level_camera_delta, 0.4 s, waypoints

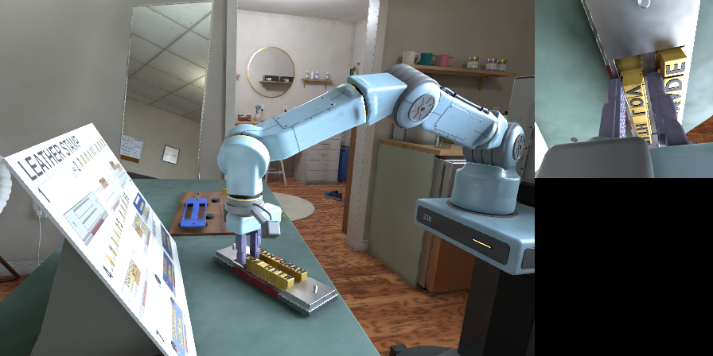R -32 277 579, 1 100 1, 72 -1 69, 21. Base. Camera 312, 1 21 98, 100 -4 0

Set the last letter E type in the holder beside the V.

R500472510500502500500
